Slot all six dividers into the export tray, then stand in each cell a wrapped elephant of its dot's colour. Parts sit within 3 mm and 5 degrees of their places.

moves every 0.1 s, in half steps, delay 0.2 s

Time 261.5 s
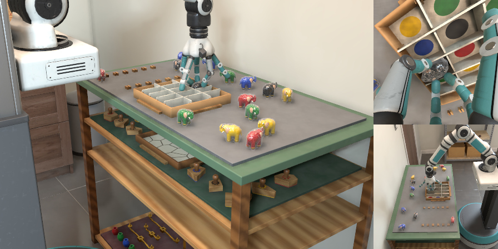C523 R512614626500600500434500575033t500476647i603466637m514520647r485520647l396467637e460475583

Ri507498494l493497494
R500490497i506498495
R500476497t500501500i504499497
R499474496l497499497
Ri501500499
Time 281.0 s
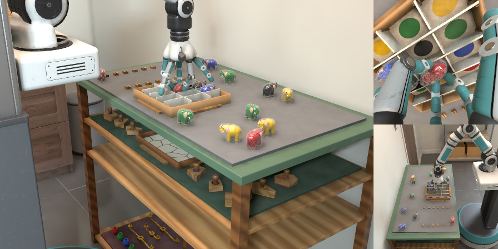C523 R497614615500600500435500576031t500477646i604466636m514519647r486519647l394465635e452467578

Rt500499500m500499500r500499500
Rm500501500r500501500
Rm501501500r500501500
Rt500499500m501502500r499501500
Rt500499500i502500499m501501500r499501500l499500499
Ri503499498l498499498
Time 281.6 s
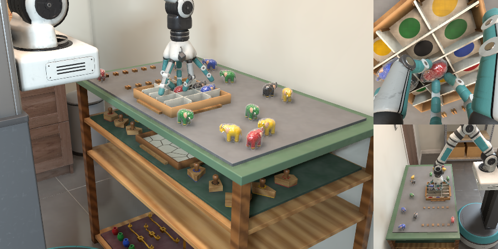C523 R497614615500600500435500576033t500476647i604466636m514520647r486520647l394465635e452467578

Ri504499497l497499497
R499490498i505499496l495499496
R499476498i505498496r500500499l495499496
R500474497i504499496
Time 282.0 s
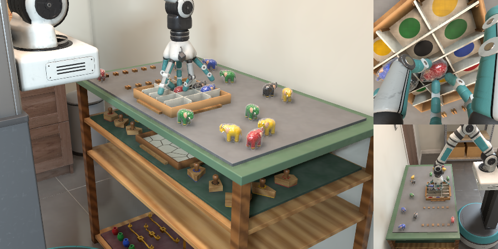C523 R497614615500600500435500576035t500475647i607465634m515521647r485521647l392465633e452467578

Rl498499498
Ri502499498
hold
hold
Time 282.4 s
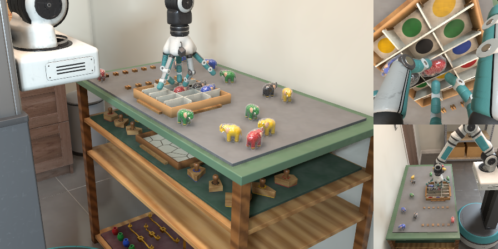C523 R497610615500600500435500576034t500475647i609465633m515521647r485521646l388464630e450465576

R524486497500518500500t500496500m502503500r498503500
R555476497500540500500i501500499
R587482499500562500500
R605494498500576500500
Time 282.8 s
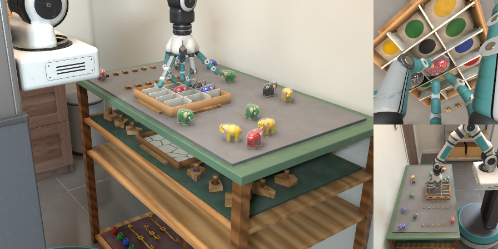C523 R499609615500600500440500580036t500474647i612463630m515521647r485521646l387463629e451466576

R614498496500582500500i502500498
R614498496502584499500
R612498497500584497500
R612498497499582498500i503499497
